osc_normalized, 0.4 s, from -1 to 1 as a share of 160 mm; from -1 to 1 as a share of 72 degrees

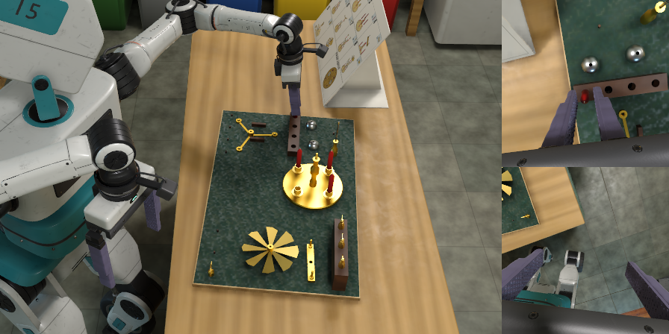R 398 -188 1197, 0 0 -100, 0 -100 0, 128. L 373 590 929, 13 6 -99, 39 -92 -1, 26. Base. Camera 888 -716 2137, -31 62 -72, 88 47 2

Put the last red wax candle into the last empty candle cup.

[0.000, 0.000, 0.000, 0.000, 0.000, 0.000, -1.00, 0.002, -0.002, 0.001, 0.000, 0.000, 0.000, 0.88, 0.000, 0.000, 0.000]
